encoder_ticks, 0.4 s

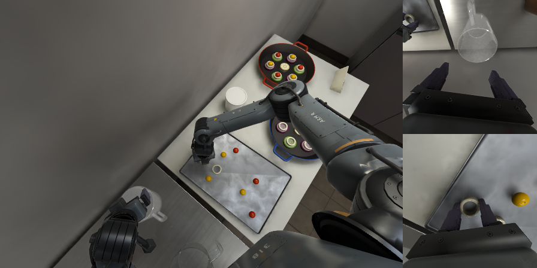R joints 55 31 -102 87 -57 -28 -15, 374 -162 1018, 0 -1 -100, -41 -91 0, 43. L joints -19 -9 -7 144 -48 -105 46, 335 144 1291, 42 0 -91, 0 100 0, 94. Torso joints 786. Base. Head -35 69. Camera 206 -32 1893, 30 -21 -93, -57 -82 0
2673,2403,888,3039,1401,1727,1878,43,1831,1944,1967,3684,1497,848,2575,94,786,0,0,2048,1649,2828

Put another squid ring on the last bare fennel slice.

2683,2414,897,3062,1381,1726,1896,42,1832,1945,1966,3683,1497,848,2577,94,786,0,0,2048,1650,2828
